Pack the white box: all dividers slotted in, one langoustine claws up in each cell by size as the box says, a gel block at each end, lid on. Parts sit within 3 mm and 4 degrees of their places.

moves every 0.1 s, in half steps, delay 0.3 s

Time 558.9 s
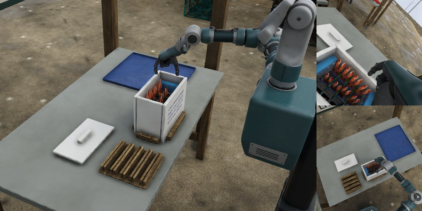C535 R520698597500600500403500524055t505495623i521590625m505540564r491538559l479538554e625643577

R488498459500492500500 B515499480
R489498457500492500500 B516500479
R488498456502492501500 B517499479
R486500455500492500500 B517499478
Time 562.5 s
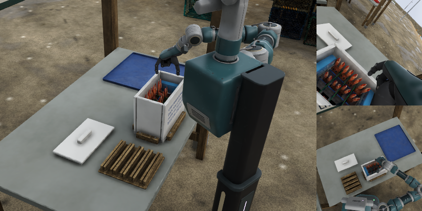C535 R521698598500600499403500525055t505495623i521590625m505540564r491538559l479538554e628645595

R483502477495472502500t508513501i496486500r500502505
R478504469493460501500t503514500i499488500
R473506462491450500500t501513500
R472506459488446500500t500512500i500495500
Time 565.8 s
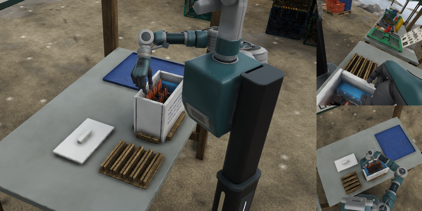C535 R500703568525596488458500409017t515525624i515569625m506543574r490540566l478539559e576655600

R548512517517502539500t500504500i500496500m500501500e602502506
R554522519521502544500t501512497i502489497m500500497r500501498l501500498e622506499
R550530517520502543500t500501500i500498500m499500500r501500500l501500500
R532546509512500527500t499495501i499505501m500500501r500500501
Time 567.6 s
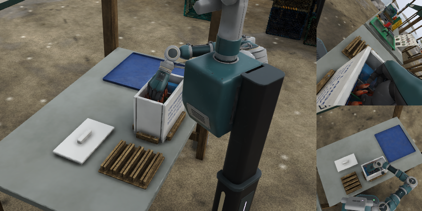C535 R512722574487599505458499409013t515527624i515567625m506544572r490540564l479539558e605663599

Rm500500497l501501498
Rt500507499m500500497r500500497l500500498
R500498496
R499498497i501494499m500500497r500501498l500500498
R498496499
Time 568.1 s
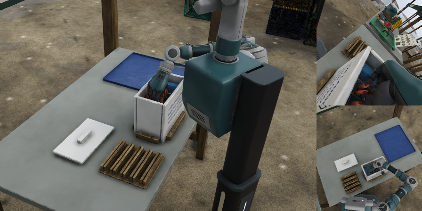C535 R512722574487599505458500409013t515527624i515566625m506544568r490540561l479540555e605663599

R496494500499500502500
R493494501496500503500m500501499r500501499l500501499
R490498501
R493500501497498501500
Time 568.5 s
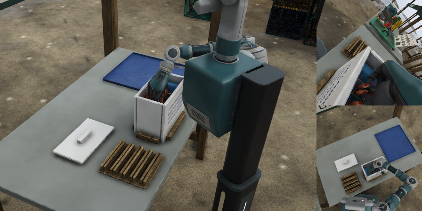C535 R512722574487599505458499409013t515527624i516567625m506544566r490541559l478540553e605663599

R496502500
R498502499
R499502497
hold
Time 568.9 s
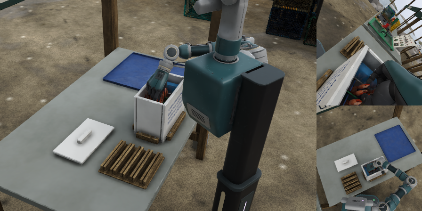C535 R510721575486599503459497409013t515528624i516567626m506545565r490542558l478541553e604663599

hold
R500500496
hold
hold
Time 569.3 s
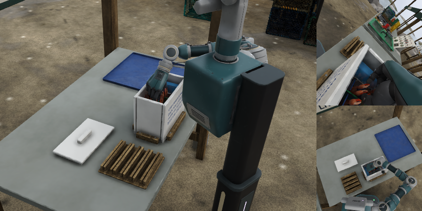C535 R510722575486599503459497409013t515528624i516567626m506545565r490542558l478541553e604663599

hold
Rt501504499i500496499
Rt501500500i500499500
Rt500499500i500501500
Rt500499500i500502500
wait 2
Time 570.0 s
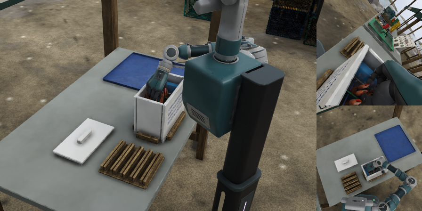C535 R510722575486599503459497409014t515526624i515567626m507545565r490542558l478541553e604663598

hold
R499492497
R499482497e503486504
R499472497
R501470498i501500500
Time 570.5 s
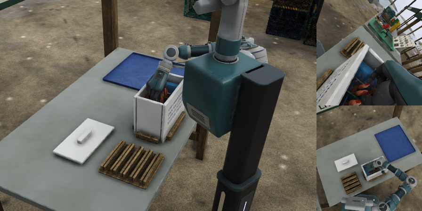C535 R510722575486599503459497409016t515526624i515569626m506545565r490542558l478541553e604663599

R501480498i500499500m500499504r500499503l501499502
R499490497m500500506r500498503l501498503
Ri499500500m500500506r500498504l500499505
Rm500500502r500499503
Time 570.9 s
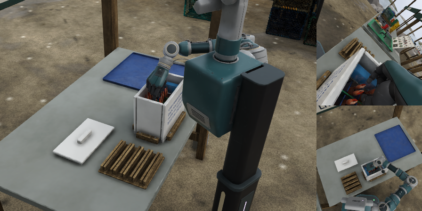C535 R510716575486599503459497409015t515526624i516568626m507544567r490541560l479540554e604660599

Rm500500502l500500503
R503500504m500500502r500500502
R508498514r500500502l501500501
R518496533m500500502
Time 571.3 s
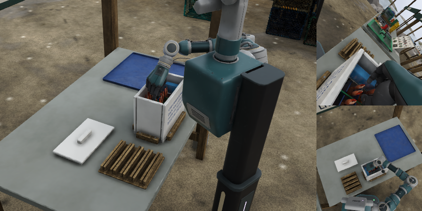C535 R510716575486599503459497409015t515526624i515569626m507544571r490539563l478539558e604660599

R527494554503500499500r500501501l500500501
R531498568r500501501
R531504568504500497500
R523514549
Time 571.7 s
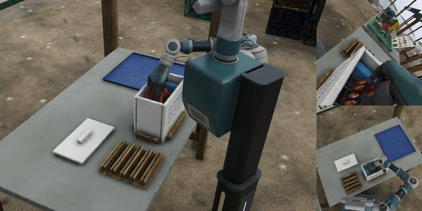C535 R514716584486599504459498409015t515526624i515569626m507544574r490540565l479539559e607660599

R511522525503500499500
R503528504
R499526497e496506500
R499518497e497500501
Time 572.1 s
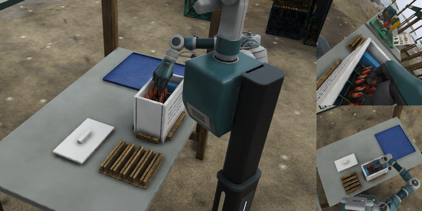C535 R518718593487599505459499409015t515526624i515569626m507544574r490540566l478539560e610660598

hold
hold
Rt501499500i500499500
hold
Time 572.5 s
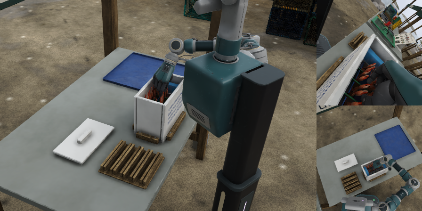C535 R518722593487599505459499409016t515526624i515569626m507544574r490540566l478539560e610660598

hold
hold
hold
hold
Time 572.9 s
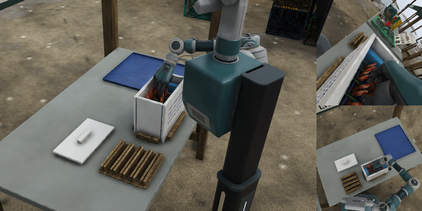C535 R518722593487599505459499409016t515525624i515568626m507544574r490540566l478539560e610660598

Ri500499499
Rt500501500i500498499
Ri500499500
Rt500505499i501495499m500500499r500500499l501500499
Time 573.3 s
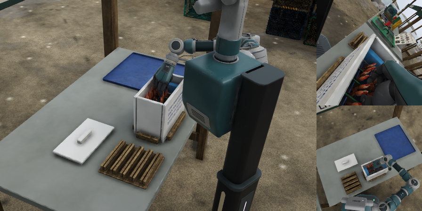C535 R518722593487599505459499409016t515525624i515568625m507544574r490540566l478539560e610660598

Ri501496499m500500497r500500497l501500497
hold
Ri500497500m500500497r500500497l500500498
Rm500500497r500501498l500501498
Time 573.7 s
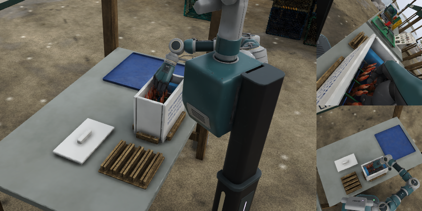C535 R518722593487599505459499409014t515526624i516567625m507544572r490540565l479539559e610660598

hold
Ri500496499r500501499
R501496498
R501494498
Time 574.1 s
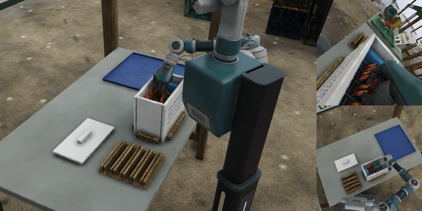C535 R518722593487599505459499409014t515526624i515567625m507544569r490541562l479540556e610660598

R503494499
R503496499
R503498502
R502500501
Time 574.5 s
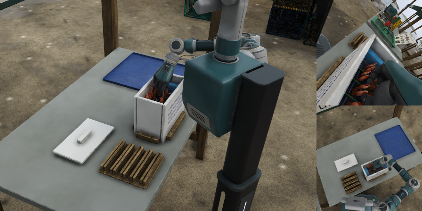C535 R519722593487599505459499409014t515526624i515566625m507544568r491541561l479540555e610660598

R503502499
R502504497
hold
R499500497t501505499i501496499r499500499l500500499
